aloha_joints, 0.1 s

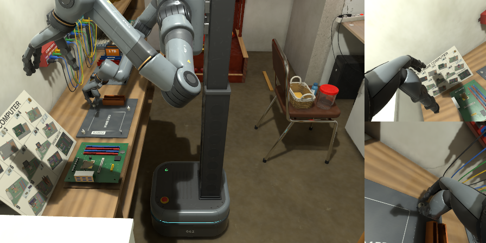R joints 35 28 -81 97 2 -83 104, 482 -15 46, 0 -1 -100, 96 -29 1, 3, tips 17 30 124, 24 55 126, 6 44 68, -13 41 60. L joints -14 66 49 132 79 -96 20, 407 449 473, 0 0 -100, -100 0 0, 96, tips 17 13 122, 29 -106 123, 6 -107 125, -18 -107 121. Torso joints 762. Base. Camera 34 1249 872, 1 -80 -60, -100 0 0
[-0.241, 1.159, 0.861, 2.299, 1.385, -1.682, 0.351, 1.00, 0.017, 0.013, 0.122, 0.029, -0.106, 0.123, 0.006, -0.107, 0.125, -0.018, -0.107, 0.121, 0.619, 0.494, -1.418, 1.696, 0.037, -1.442, 1.822, 0.03, 0.017, 0.030, 0.124, 0.024, 0.055, 0.126, 0.006, 0.044, 0.068, -0.013, 0.041, 0.060, 0.762, 0.000, 0.000, 0.000]

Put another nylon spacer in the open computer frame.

[-0.241, 1.159, 0.861, 2.299, 1.385, -1.682, 0.351, 1.00, 0.017, 0.013, 0.122, 0.029, -0.106, 0.123, 0.006, -0.107, 0.125, -0.018, -0.107, 0.121, 0.611, 0.481, -1.427, 1.660, 0.025, -1.416, 1.831, 0.00, 0.018, 0.034, 0.123, 0.024, 0.049, 0.124, 0.006, 0.044, 0.068, -0.013, 0.041, 0.060, 0.762, 0.000, 0.000, 0.000]
